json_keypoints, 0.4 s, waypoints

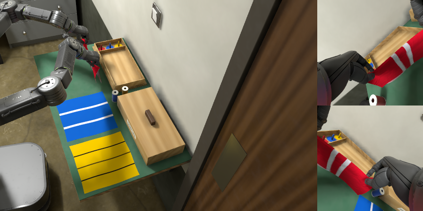R 577 152 147, 12 2 -99, 98 15 12, 0, tips 11 32 104, 16 43 104, 5 38 52, -8 36 47, -18 35 43. L 553 326 148, 12 2 -99, -98 -14 -13, 0, tips 10 -33 103, 15 -43 104, 5 -38 53, -9 -36 47, -18 -35 43. Base. Camera 442 -1048 1335, 25 58 -78, 96 -27 11
{"right": {"points": [562.5, 149.6, 265.9, 567.6, 150.2, 145.6, 587.2, 153.2, 148.1], "thumb": [11.3, 32.0, 103.8], "index": [16.5, 42.7, 104.3], "middle": [5.5, 37.7, 52.4], "ring": [-8.1, 36.1, 46.9], "little": [-18.3, 35.0, 42.9]}, "left": {"points": [537.9, 324.0, 266.7, 543.0, 324.5, 146.4, 562.7, 327.3, 148.9], "thumb": [10.2, -32.9, 102.9], "index": [15.4, -43.0, 103.8], "middle": [5.1, -37.7, 52.9], "ring": [-8.9, -35.7, 47.0], "little": [-18.3, -35.1, 42.7]}, "base": [0.0, 0.0, 0.000]}

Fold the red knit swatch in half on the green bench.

{"right": {"points": [518.7, 142.3, 199.8, 526.2, 143.5, 79.7, 545.9, 146.5, 82.6], "thumb": [13.5, 44.2, 98.9], "index": [16.4, 32.6, 99.8], "ring": [-8.2, 35.8, 47.1], "little": [-18.0, 35.0, 42.9]}, "left": {"points": [493.8, 316.4, 201.2, 501.7, 317.9, 81.1, 521.3, 320.6, 84.1], "thumb": [14.1, -42.7, 99.5], "index": [15.7, -33.4, 99.4], "ring": [-9.1, -35.9, 46.7], "little": [-17.7, -34.2, 43.2]}}
